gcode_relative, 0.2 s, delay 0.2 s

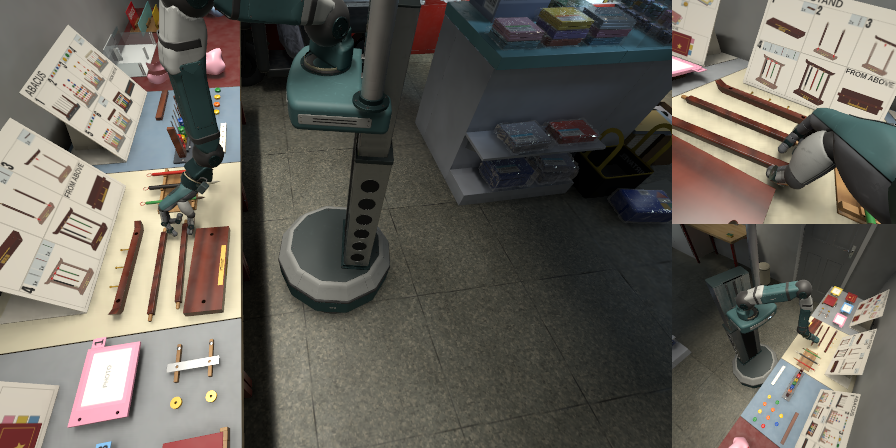R 433 377 827, -10 43 -90, 98 18 -2, 13, tips 15 27 124, 16 66 125, 6 44 74. Base. Camera 7 881 1576, 0 -60 -80, -100 -5 4

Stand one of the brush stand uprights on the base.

G91 G1 X0.2 Y0.3 Z-0.7
